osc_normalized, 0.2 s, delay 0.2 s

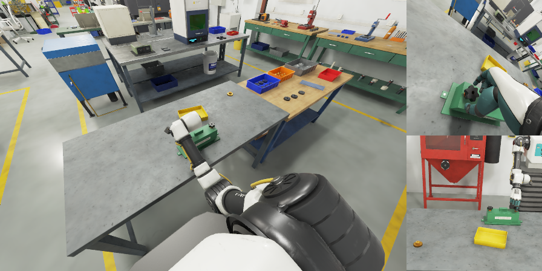R 545 -267 123, 0 0 -100, 98 -18 -1, 33, tips 15 13 124, 15 80 125, 6 43 74, -10 40 66, -21 39 60. Base. Head -36 47. Camera 56 -50 709, 55 -39 -74, -58 -81 0

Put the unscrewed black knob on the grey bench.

[0.000, 0.000, 0.000, 0.000, 0.000, 0.000, 0.51, 0.000, 0.013, 0.000, 0.000, -0.021, 0.000, 0.000, 0.000, 0.000, 0.000, 0.000, 0.000, 0.000, 0.000, 0.000, 0.000, 0.000, 0.000, 0.000, 0.000]
